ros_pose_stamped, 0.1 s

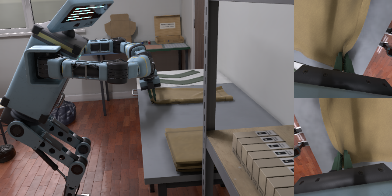R 571 -79 17, 15 1 -99, 99 0 15, 8. L 574 96 16, 14 -1 -99, -99 1 -14, 7. Base. Camera 448 -1601 570, 5 94 -34, 100 -8 -5
right_pose: {position: {x: 0.5712, y: -0.0785, z: 0.0171}, orientation: {x: 0.703, y: 0.707, z: 0.056, w: 0.047}}
right_gripper: {position: 0.0076}
left_pose: {position: {x: 0.5741, y: 0.0961, z: 0.0155}, orientation: {x: -0.700, y: 0.711, z: -0.052, w: 0.046}}
left_gripper: {position: 0.0068}
base: {forward: 0.0000, left: 0.0000, turn_left: 0.000}

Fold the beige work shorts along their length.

right_pose: {position: {x: 0.5712, y: -0.0798, z: 0.0131}, orientation: {x: 0.703, y: 0.708, z: 0.054, w: 0.051}}
right_gripper: {position: 0.0060}
left_pose: {position: {x: 0.5750, y: 0.0980, z: 0.0124}, orientation: {x: -0.702, y: 0.709, z: -0.050, w: 0.046}}
left_gripper: {position: 0.0053}
base: {forward: -0.0001, left: 0.0000, turn_left: 0.000}
